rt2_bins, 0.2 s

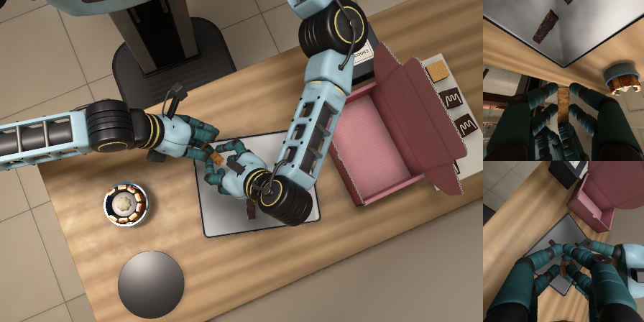R 403 19 186, 18 61 -77, 74 43 52, 0, tips 19 -7 130, 19 6 130, -19 10 132, -19 -12 131. L 448 29 146, -54 -31 -78, 51 -86 -1, 15, tips 19 16 131, 19 -15 131, -19 -16 131, -19 16 131. Base. Camera 572 14 1060, -12 6 -99, 36 93 1

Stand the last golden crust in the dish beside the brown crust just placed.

0 128 128 130 128 128 128 255 128 128 128 128 128 128 128 128 128 128 128 128 128 128 129 128 128 128 188 128 131 128 128 125 128 128 123 128 128 133 128 128 128 128
